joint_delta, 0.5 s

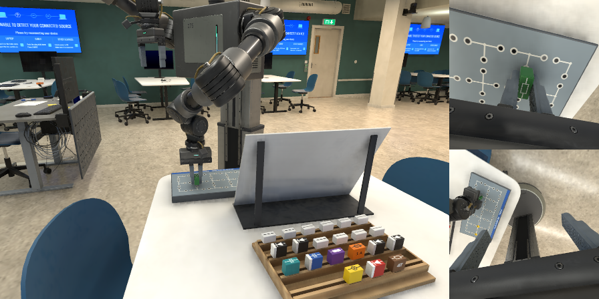R joints 119 14 -80 143 -76 30 -135, 300 -99 455, 0 0 -100, 0 -100 0, 110. L joints 67 16 -119 114 -66 -34 58, 315 135 51, 0 0 -100, 78 -62 0, 16. Torso joints 831. Base. Camera 936 812 479, -71 -62 -32, -66 75 0

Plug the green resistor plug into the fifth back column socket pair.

R500500500500500500499500 L547496518571449529581484 B500500500
